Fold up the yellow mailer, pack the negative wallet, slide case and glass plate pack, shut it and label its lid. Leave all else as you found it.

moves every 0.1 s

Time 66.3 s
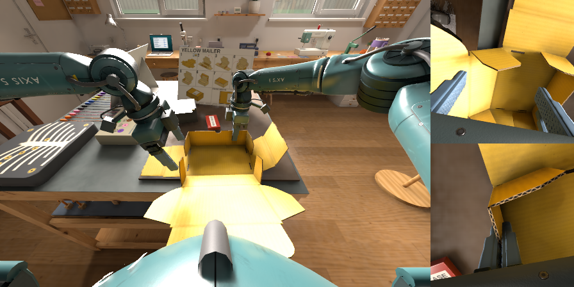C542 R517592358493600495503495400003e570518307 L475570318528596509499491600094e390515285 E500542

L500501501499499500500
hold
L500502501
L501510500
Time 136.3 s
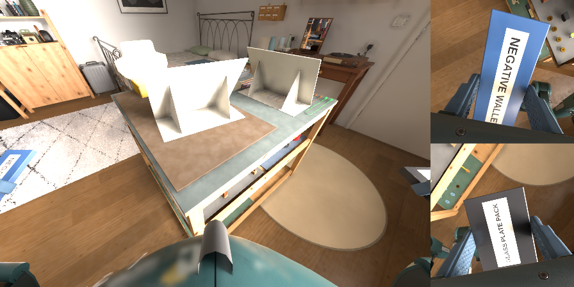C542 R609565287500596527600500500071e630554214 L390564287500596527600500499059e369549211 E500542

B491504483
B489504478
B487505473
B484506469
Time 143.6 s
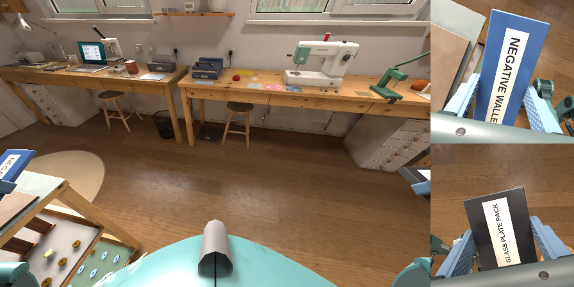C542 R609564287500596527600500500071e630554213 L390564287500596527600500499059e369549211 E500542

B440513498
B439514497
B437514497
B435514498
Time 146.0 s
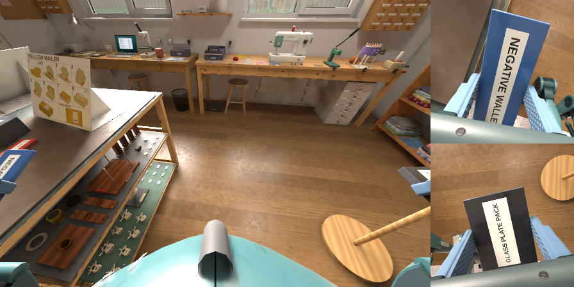C542 R609564287500596527600500500071e630554213 L390564287500596527600500499059e369549211 E500542

B434515498
B436514497
B438514497
B439514498
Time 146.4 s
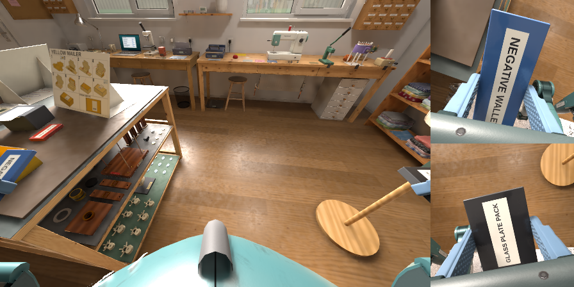C542 R609565287500596527600501500071e630554213 L390564287500596527600500499059e368549211 E500542

B441513498
B443512498
B446512498
B448512498
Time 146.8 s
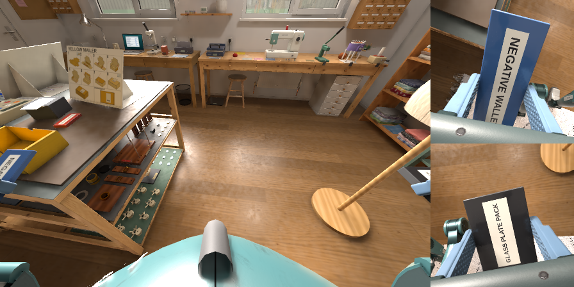C542 R609565287500596527600501500071e630554213 L390564287500596527600500499059e368549211 E500542

B450511498
B453510498
B456510498
B458509499
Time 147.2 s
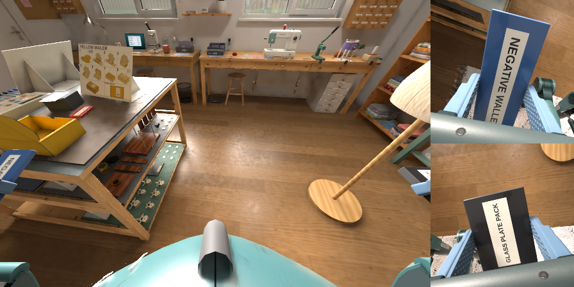C542 R609564287500596527600501500071e630554213 L390564287500596527600500499059e368549211 E500542

B461508499
B464508499
B468508498
B471507499
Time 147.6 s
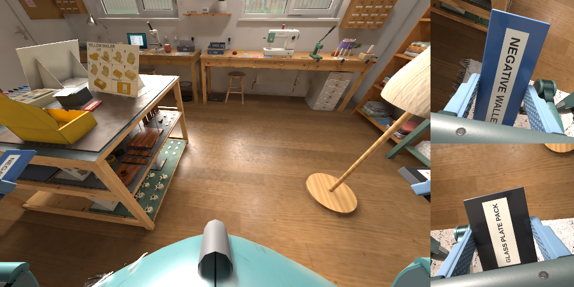C542 R609564287500596527600500500071e630554213 L390564287500596527600500499059e369549212 E500542

B474505499
B476505499
B480504499
B483504500
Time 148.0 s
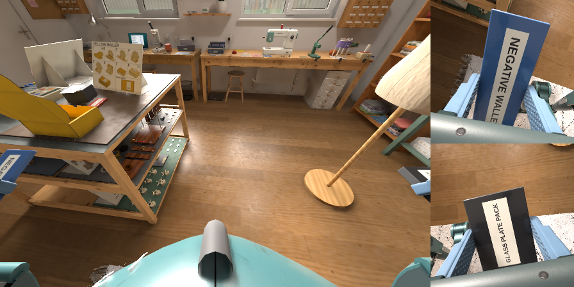C542 R609564287500596527600500500071e630554213 L390564287500596527600500499059e369549212 E500542

B487503500
B490502499
B493501499
hold
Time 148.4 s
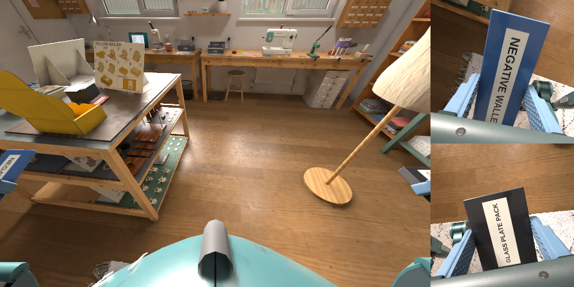C542 R609564287500596527600500500071e630554213 L390564287500596527600500499059e368549211 E500542

hold
hold
hold
hold
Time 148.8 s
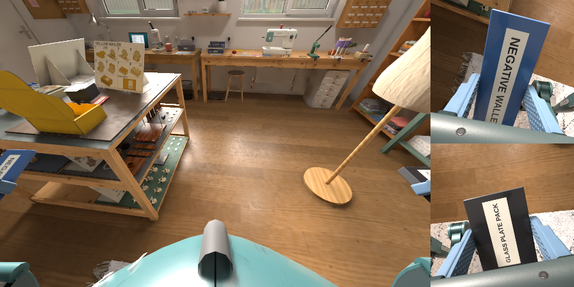C542 R609564287500596527600500500071e630554213 L390564287500596527600500499059e368549211 E500542

hold
B500501500
B501503500
B501505499
B502507499
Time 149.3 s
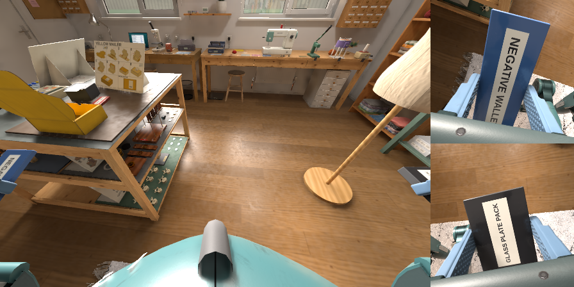C542 R609564287500596527600500500071e631554213 L390564287500596527600500499059e369549211 E500542

B502509499
B502511499
B503512498
B503514498
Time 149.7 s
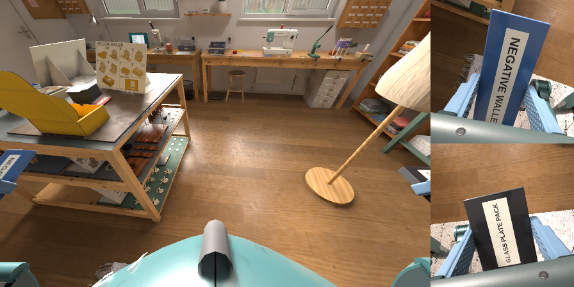C542 R609564287500596527600500500071e631554213 L390564287500596527600500499059e369549211 E500542

B504516498
B504518498
B504519498
B505521497
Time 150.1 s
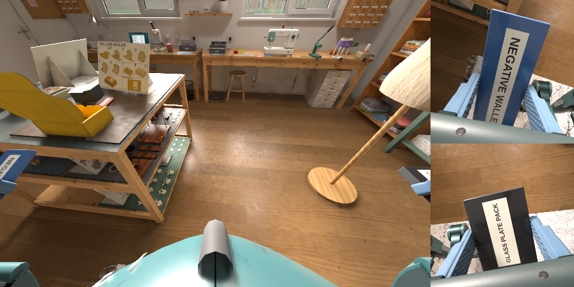C542 R609564287500596527600501500071e631554213 L390564287500596527600500499059e370549211 E500542

B506523497
B506524497
B506526497
B506527497
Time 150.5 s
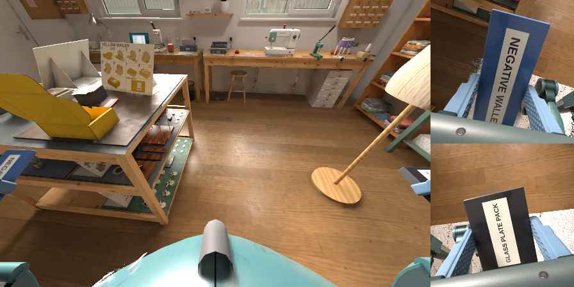C542 R609565287500596527600501500071e632554213 L390564287500596527600500499059e370549211 E500542

B506529496
B507530496
B507531496
B508532496
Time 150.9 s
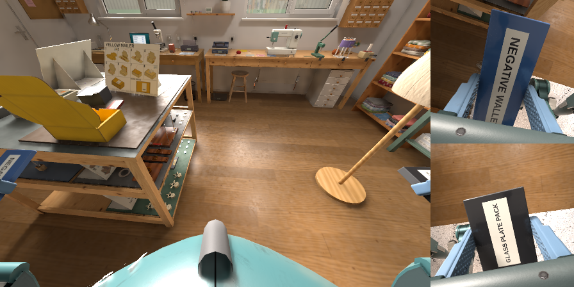C542 R609564287500596527600500500071e632554213 L390564287500596527600500499059e370549211 E500542

B508533496
B508535496
B508536496
B508536495
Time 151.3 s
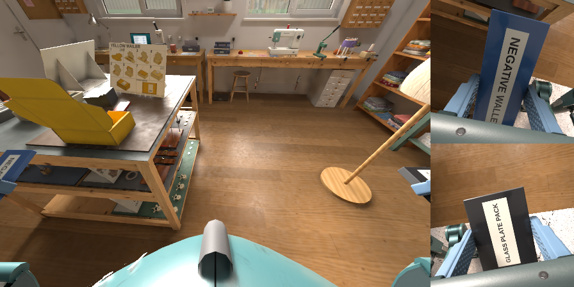C542 R609564287500596527600500500071e632554213 L390564287500596527600500499059e371549211 E500542

B509537495
B509538495
B509539495
B509539495
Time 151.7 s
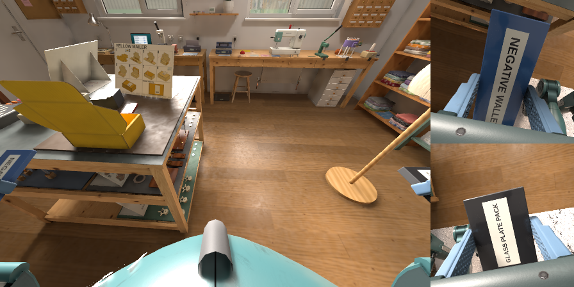C542 R609564287500596527600500500071e633554213 L390564287500596527600500499059e371549211 E500542

B509539495
B509540495
B509540495
B510540495
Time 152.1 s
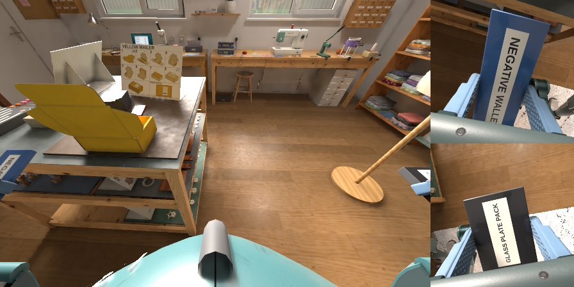C542 R609564287500596527600500500071e633554213 L390564287500596527600500499059e371549211 E500542

B510540495
B509540495
B509541495
B509540495
